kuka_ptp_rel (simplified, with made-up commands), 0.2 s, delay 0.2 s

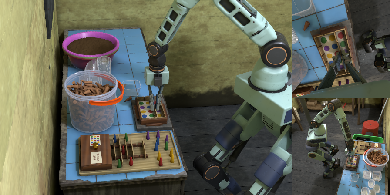R joints 35 43 -13 113 22 25 -133, 341 -315 53, 1 0 -100, -93 37 -1, 8. Torso joints 263. Base. Camera 1174 1014 1109, -43 -72 -54, -87 49 3

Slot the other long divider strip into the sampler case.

PTP_REL {A1 -4.34, A2 0.28, A3 -0.50, A4 -1.99, A5 -0.39, A6 1.75, A7 4.64}
GRIP(9.0)
